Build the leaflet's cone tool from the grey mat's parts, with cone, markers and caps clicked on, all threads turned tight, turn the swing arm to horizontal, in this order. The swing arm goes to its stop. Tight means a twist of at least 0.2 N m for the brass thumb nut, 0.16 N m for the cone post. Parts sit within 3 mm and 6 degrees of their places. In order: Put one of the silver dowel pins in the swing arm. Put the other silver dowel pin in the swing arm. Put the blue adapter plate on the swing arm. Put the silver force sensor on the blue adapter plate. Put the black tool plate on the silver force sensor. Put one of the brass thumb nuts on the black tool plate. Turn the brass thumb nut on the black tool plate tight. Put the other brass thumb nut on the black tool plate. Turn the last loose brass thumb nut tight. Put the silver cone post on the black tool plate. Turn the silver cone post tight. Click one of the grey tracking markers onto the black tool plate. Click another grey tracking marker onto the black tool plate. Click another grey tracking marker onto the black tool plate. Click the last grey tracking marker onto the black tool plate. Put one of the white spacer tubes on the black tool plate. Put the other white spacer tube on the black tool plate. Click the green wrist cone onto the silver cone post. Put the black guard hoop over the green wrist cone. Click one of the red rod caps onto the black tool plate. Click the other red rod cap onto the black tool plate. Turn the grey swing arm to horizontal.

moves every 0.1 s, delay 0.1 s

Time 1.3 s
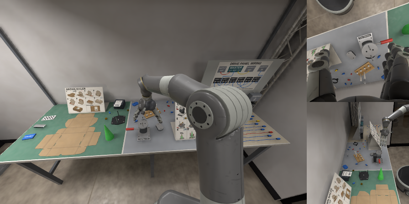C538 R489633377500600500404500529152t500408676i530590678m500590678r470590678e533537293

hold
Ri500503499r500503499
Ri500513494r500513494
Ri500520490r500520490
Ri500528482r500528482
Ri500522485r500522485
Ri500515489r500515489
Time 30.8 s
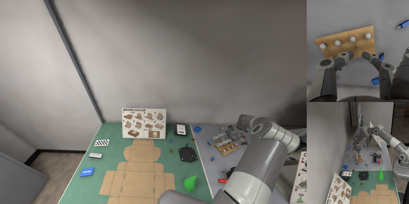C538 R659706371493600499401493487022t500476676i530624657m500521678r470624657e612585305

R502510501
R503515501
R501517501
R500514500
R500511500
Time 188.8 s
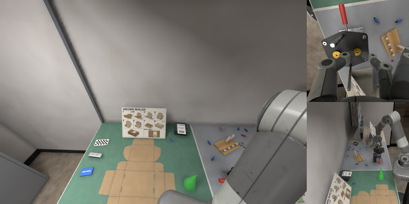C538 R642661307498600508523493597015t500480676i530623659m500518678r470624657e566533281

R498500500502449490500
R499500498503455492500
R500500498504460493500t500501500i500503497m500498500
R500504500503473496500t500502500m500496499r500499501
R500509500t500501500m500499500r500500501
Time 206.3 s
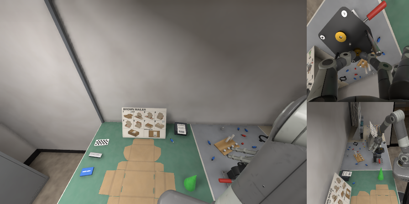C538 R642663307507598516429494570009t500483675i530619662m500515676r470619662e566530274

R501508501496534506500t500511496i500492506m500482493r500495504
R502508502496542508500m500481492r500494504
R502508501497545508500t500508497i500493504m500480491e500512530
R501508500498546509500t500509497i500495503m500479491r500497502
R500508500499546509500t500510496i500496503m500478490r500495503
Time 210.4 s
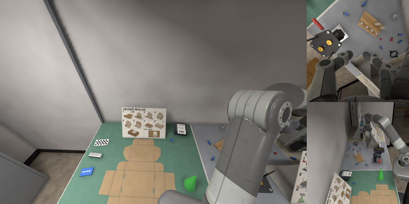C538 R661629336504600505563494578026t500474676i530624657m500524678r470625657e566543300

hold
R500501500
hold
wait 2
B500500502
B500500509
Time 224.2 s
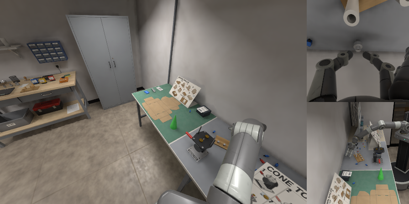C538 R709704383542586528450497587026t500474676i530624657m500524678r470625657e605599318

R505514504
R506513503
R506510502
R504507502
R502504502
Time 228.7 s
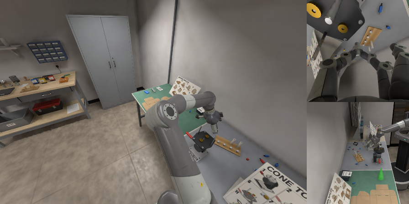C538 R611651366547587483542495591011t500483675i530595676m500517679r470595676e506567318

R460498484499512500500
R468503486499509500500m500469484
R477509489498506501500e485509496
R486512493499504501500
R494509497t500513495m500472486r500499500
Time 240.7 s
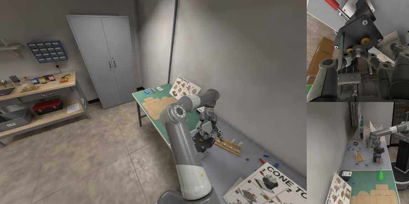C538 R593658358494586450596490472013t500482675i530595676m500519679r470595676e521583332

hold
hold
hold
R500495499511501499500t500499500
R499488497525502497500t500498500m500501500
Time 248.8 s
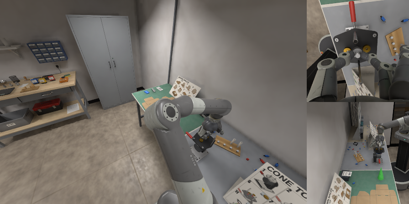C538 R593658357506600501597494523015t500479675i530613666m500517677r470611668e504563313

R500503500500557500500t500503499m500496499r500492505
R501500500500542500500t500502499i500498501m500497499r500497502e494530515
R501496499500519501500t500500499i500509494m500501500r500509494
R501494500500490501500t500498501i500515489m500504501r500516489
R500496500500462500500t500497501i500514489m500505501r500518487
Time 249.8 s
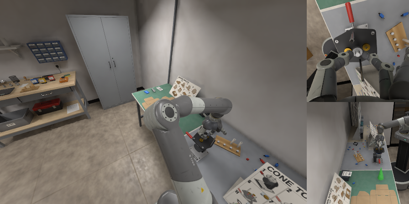C538 R593657357505600501594495534022t500476676i530624657m500521678r470624657e506560311

R500499500500445500500r500501500e529468478
R501499499500445500500
R501500499500445500500t500501500e531476481
R500502500501459500500t500502499m500497499r500499501
R500507501500483500500t500506498i500496504m500491497r500497503
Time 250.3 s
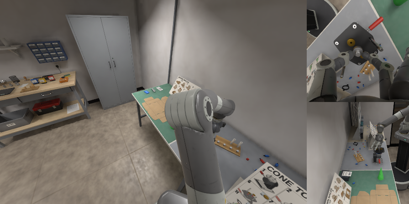C538 R593656357501600505514495599022t500476676i530624657m500521678r470625656e523543300

R500508500500512500500t500503499i500500501m500496499r500499500
R499504500500539500500t500506498i500495504m500492497r500497503e475516514
R499503499500553500500i500495504r500495504e465525520
R500503500500557500500t500503499i500495504m500496499r500492506
R500503500500558500500i500499501m500495499r500492506
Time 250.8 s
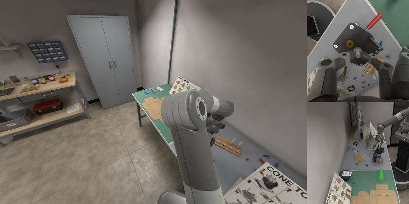C538 R593658357502600505545494589015t500480675i530617663m500518676r470622659e517548304

R500503500500557500500t500504499i500501499m500494498r500492506e469539524
R500503500499557500500i500501499m500493498r500492505
R500503500499557500500t500505499i500499501m500492498r500492505
R501502500500557500500t500506498i500495503m500490497r500493504e483543522
R501502500500557500500t500507498i500494504m500489497r500493504
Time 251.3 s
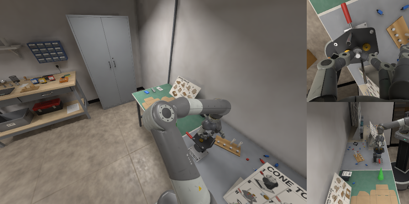C538 R593659357506600500600494502015t500480675i530615665m500517676r470609669e503567316

R500503500500542500500i500494504m500489496r500493504
R500503500500519500500i500492505m500490496r500493504
Rt500505498m500492497r500493503
Rt500504499i500494503m500493498r500494503
Ri500496502m500494498
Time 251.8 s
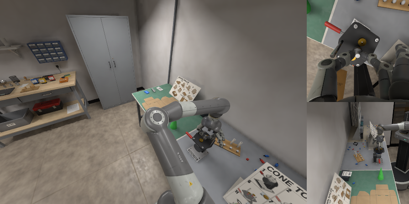C538 R593658357505600497584494446014t500480675i530605672m500517676r470599674e499579322

R500500499t500503499i500501500m500495498r500502499
R500495499t500500501i500511493m500499500r500514492
R500494500500486500500t500497501i500516490m500504501r500523486
R500496500500462500500t500497501i500514490m500505502r500520487e506473487
R501498500500448500500t500497501i500513490m500506502r500514490e510465482
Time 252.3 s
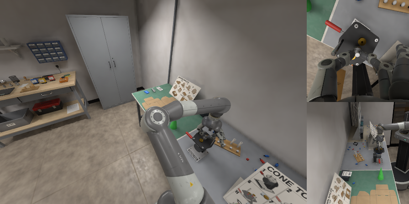C538 R593657357505600497588494453015t500479675i530611668m500517677r470608669e500576320

R500499500500445500500i500509492m500503501r500509493
R500499500500444500500t500499500m500501500r500506495
R500499499500444500500r500504497e523463478
R500500499500445500500
R500500500500445500500
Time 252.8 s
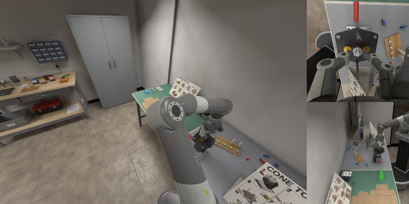C538 R593657357504600503584495554022t500476676i530624657m500522678r470624657e509555309

R500499500500445500500e532472480
R501499500500445500500t500501500m500499500
R500503500500460500500t500502499i500500501m500497499
R500507500500483500500t500506498i500496504m500491497r500497502
R499508500500512500500t500502499i500499501m500496499r500499500e491508508
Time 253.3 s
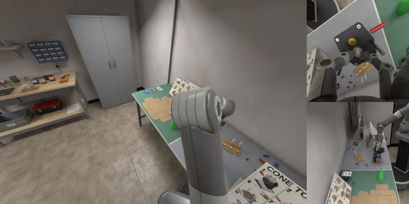C538 R593657357500600505502495600021t500477676i530625657m500521678r470625657e526541299

R499504500500538500500t500505499i500495504m500493498r500497502e474518515
R499503499500553500500t500504499i500494505m500495499r500494505e467525519
R500503500500558500500i500492506m500493498r500494505
R500503500500558500500t500505499i500492506m500492498r500493506
R500503500500557500500i500492506m500491497r500492506e469538524
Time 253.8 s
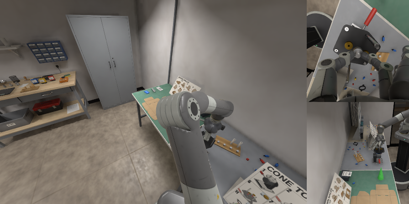C538 R593658357503600504563494577015t500480675i530618663m500518677r470619662e514550306

R500503500499557500500t500506498i500492505r500492505
R500503500499557500500t500505499i500492505r500492505
R501503500500557500500t500504499i500492505m500493498r500492505e483542522
R501503499500557500500t500503499i500492505m500494498r500492505
R500500499500542500500t500502499i500497502m500496499r500497502
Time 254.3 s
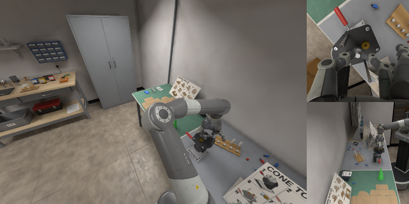C538 R593658357506600499598494481014t500480675i530606671m500517677r470608669e501571318

R501495499500519500500t500499500i500509494m500499500r500508495e497512506
R501494499500490500500t500497501i500516489m500503501r500516489e501493496
R500496500500463500500t500497501i500516489m500505501r500516489e506473486
R500498500500448500500i500514489r500513490e511462481
R500499500500444500500i500509493r500508494
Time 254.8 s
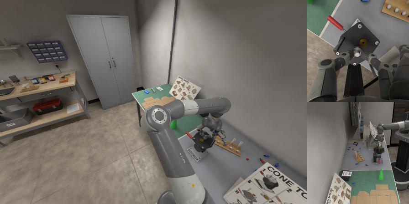C538 R593657357505600498595494470018t500478676i530615664m500519677r470617663e501572318

R500500500500444500500t500499500i500506495
R500500500500444500500e524464478
R500499500500445500500
R500499500500445500500
R500499499500444500500e531473480
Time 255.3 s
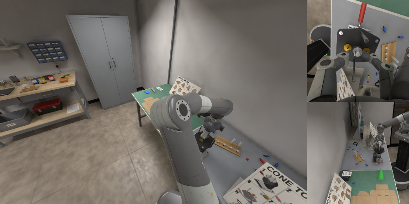C538 R593657357504600504571495570022t500476676i530625657m500521678r470625657e513551306

R500500499500445500500t500501500
R500503500500460500500t500502499i500499501m500498499
R500507501500483500500t500506498i500495504m500491497r500497502
R500508500500512500500t500503499i500499501m500497499r500499500
R499504500500539500500t500505499i500495504m500493498r500496503e475516514
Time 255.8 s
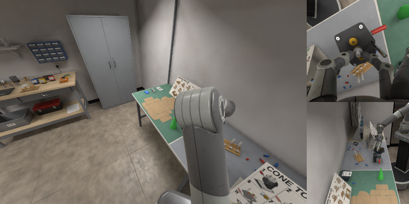C538 R593658357500600505498495600018t500478675i530624658m500519677r470624658e526541299

R499503499500553500500t500504499i500493505m500495499r500494505e465525519
R500503500500557500500t500502499i500492506m500496499r500495504
R500503500500558500500t500503499i500494505m500495499r500494505
R500503500499558500500t500504499i500495504m500494499r500493505e469538524
R500503500499557500500t500505499i500493505m500493498r500493505
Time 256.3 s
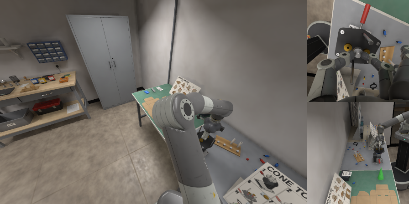C538 R593658357504600504578494562015t500479675i530615664m500518676r470617663e511553307

R501503500500557500500m500491498r500492505e477542524
R501503500500557500500t500506498i500494504m500491497r500493505
R501503500500557500500t500507498i500494504m500490497r500493505
R500503500500542500500i500493504r500492505
R500503499500519500500t500506498i500494503m500491497
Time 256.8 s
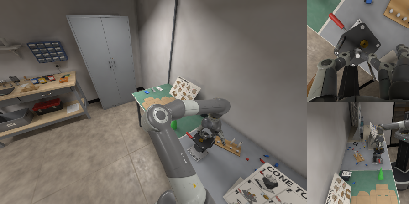C538 R593659357505600498591494460014t500480675i530607670m500517676r470607670e500575319

Rt500505498i500495503m500492497r500495502
Rt500504499i500494503m500494498r500496502
Rm500495498r500496502
R501500499t500503499i500499500m500496499r500501500e500503502
R501495499t500501500i500513492m500499500r500513493
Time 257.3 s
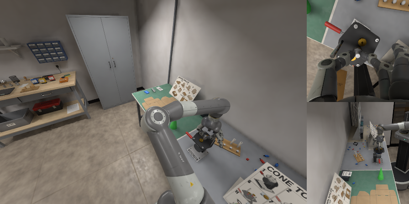C538 R593659357505600497584494446014t500480675i530598675m500517676r470598675e499578321

R501494500500486500500t500498501i500517490m500504501r500517490
R500496500500462500500t500497501i500516490m500505502r500516489
R500498499500448500500t500497501i500515489m500505502r500512491e511463480
R500499499500445500500i500512490m500503501r500511491
R500499500500444500500m500501500r500508493
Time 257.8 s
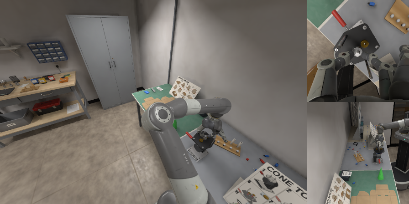C538 R593657357505600499599495491020t500477676i530616664m500520678r470616664e502567316

R500499500500444500500e523464478
R500500500500445500500
R499500500500445500500
R500499500500445499500e531473480
R501499500500445499500t500501500m500499500
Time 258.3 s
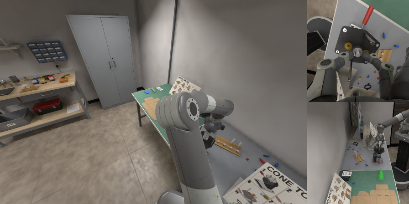C538 R593657357503600504554495584022t500476676i530624657m500521678r470624657e517547303

R500503500500460500500t500503499i500500501m500496499r500500501
R500507500500483500500t500506498i500498502m500492497r500496503e509498500
R500508500500512500500t500503499i500499501m500497499r500500501e491509508
R499504500500538500500t500500501i500499500m500501501r500501499e477516514
R499503500500553500500t500499500i500502499e468523518
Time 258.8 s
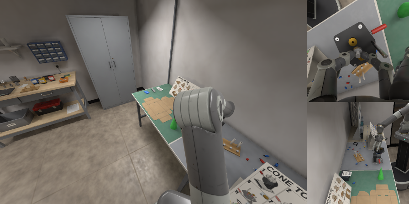C538 R593659357501600505507495600016t500479675i530623658m500518676r470622659e525542299

R500503500500557500500t500503499i500499501m500496499r500498502
R500503500500557500500t500504499i500496504m500495499r500493506e467533523
R500503500500558500500t500504499i500493506
R500503500500558500500t500504499i500492506m500494499r500492506
R501503500500557500500t500505499i500492506r500492506e478542524
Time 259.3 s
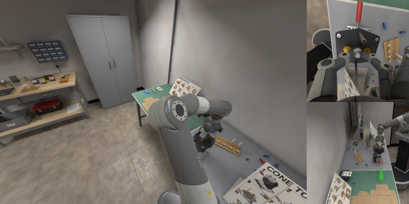C538 R593659357505600502590494544015t500479675i530621660m500518677r470619662e508557310

R501503500500557501500t500504499i500492506r500492506
R500503500500557500500i500492505m500496499r500492505
R501500500500542500500t500503499i500496502m500497499r500497502e492531515
R501496500500519500500t500501500i500505496m500501500r500506496
R501495499500490500500t500497501i500512491m500504501r500514490
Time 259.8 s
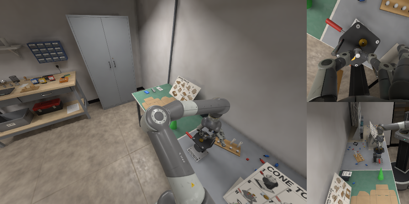C538 R593658357505600497586494449014t500479675i530609669m500517677r470608669e500577320

R500496499500462500500i500512492m500505501r500514489
R500498499500448500500t500497500i500508494e513462481
R500499500500445500500i500505496
R500499501500444500500i500502498r500502498e521463479
R500499500500444500500i500505496
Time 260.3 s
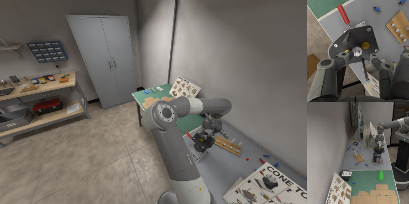C538 R593657357505600501599495513022t500477676i530621660m500521678r470624658e505562313

R500500499500445500500
R500500499500444500500i500503497e530470479
R500499500500444499500
R500499500500445499500t500501500m500499500
R500502500500460500500t500502499i500499501m500497499r500500501
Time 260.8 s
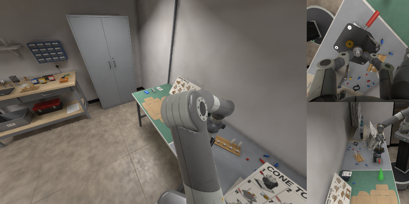C538 R593657357502600505534495594022t500476676i530625657m500521678r470625657e521544300

R501507500500483500500t500506498i500495504m500490497r500495504
R500508501500512500500t500503499i500499501m500496499r500499501e491508510
R499504500500539500500t500506498i500495504m500491497r500497503e475517516
R499503499500553500500t500504499i500493506m500495499r500499501e467523519
R500503500500558500500t500503499m500496499r500498502
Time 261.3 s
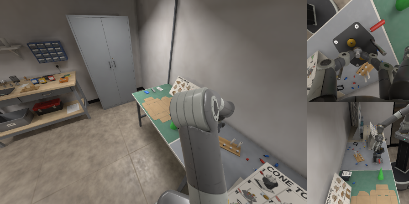C538 R593659357502600505525494597016t500478675i530622659m500518677r470620661e523544301

R500503500499558500500t500503500i500492506m500494499r500496503
R500503500500557500500t500504499m500493498r500496503e469537523
R500503500500557500500t500505499i500495503m500492498r500496503
R500503499500558500500t500506498i500494504m500491497r500494504e477542524
R500503499500557500500t500507498i500492505m500490497r500492505
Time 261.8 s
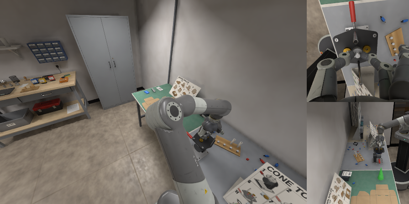C538 R593659357506600501597494524015t500479675i530612667m500517677r470616665e506561312

R500503500500557500500t500505498i500492505m500492497r500492505e486542522
R500503500500542501500t500504499i500492504m500493498r500492505
R500503500500519501500i500493503m500494498r500492505
R501503499500505500500t500503499i500494503m500495498r500492504
Ri500496502m500495499
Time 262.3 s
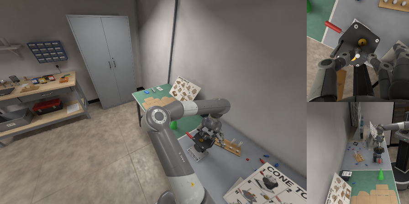C538 R593659357504600497584495446014t500480675i530600674m500517677r470604672e500577321

R500503500t500503499i500498501m500496499
R500500500t500502500i500503499m500497500r500503499
R500495500t500500501i500514492m500501500r500514492
R500494500500486500500t500498501i500523485m500504501r500522485
R500496499500462500500t500497501i500522485m500505501r500520486e507474486
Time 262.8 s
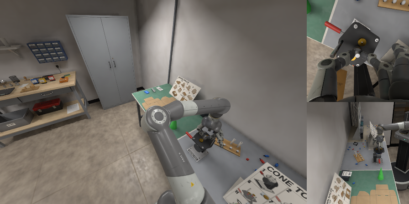C538 R593658357505600497584494446014t500479675i530601673m500516677r470603672e500576320

R500498499500448500500i500516488r500514489e511465481
R500499500500445500500
R500500500500444500500
R500500500500444500500r500503497e524465478
R500499500500445500500r500505496
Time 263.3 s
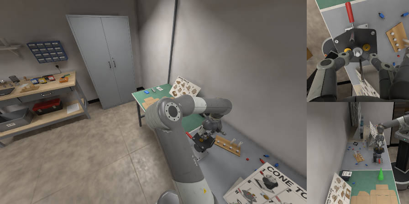C538 R593657357505600502594495534021t500477676i530624657m500521678r470621660e508557310

R500499500500445500500
R501500499500444500500r500503497e532473479
R501500499500445500500t500501500m500499500
R500502500500460500500t500503499i500499501m500497499r500499501
R500507501500483499500t500506498i500495504m500492497r500495504
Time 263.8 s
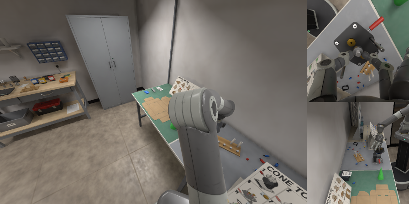C538 R593657357500600505514495599021t500477676i530625657m500521678r470625657e525541298

R499508500500512500500t500502499i500499501m500497499r500499501e490507508
R499504500500539500500t500500501i500501499m500501501r500501499e476515514
R499503500500553500500t500501500i500502499m500499500r500502499e468522518
R500503500500557500500t500503499i500496503m500495499r500496503
R500503500500558500500i500494505r500493506e466533523
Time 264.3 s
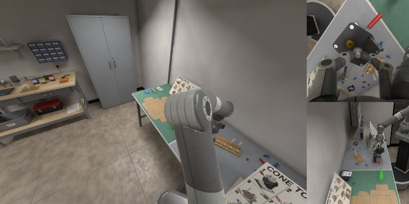C538 R593659357503600505545495589016t500479675i530624657m500518677r470624657e520546303

R500503500500558500500t500504499i500494505
R500503500500557500500t500504499i500497502m500494499r500497502
R500503500500557500500t500505498i500498502m500493498r500497502e476541524
R501503500500557500500i500497502r500497502
R501503500500557500500t500504499m500494498
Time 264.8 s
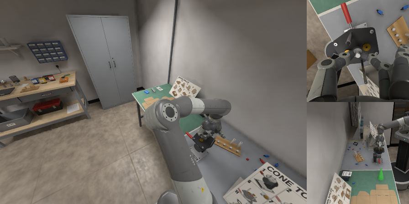C538 R593659357506600500600494502015t500479675i530612668m500517677r470611668e504565314

R501500500500542500500t500503499m500495499r500504497e492530515
R501495500500519500500t500501500i500507495m500499500
R501494500500490500500t500498501i500511491m500504501r500514489
R500496500500462500500t500497501i500513489m500505501r500513490
R500498499500448501500t500497501i500505496m500505501r500510492e513464481
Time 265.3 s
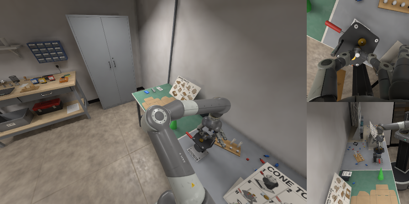C538 R593657357505600497588494453015t500479675i530617664m500517677r470610669e500574319

R500499499500444500500i500507494r500506495
R500500500500444500500i500505496r500505496
R499499500500444500500i500504497
R500499500500445500500r500505496e527468478
R501500500500445500500r500505495
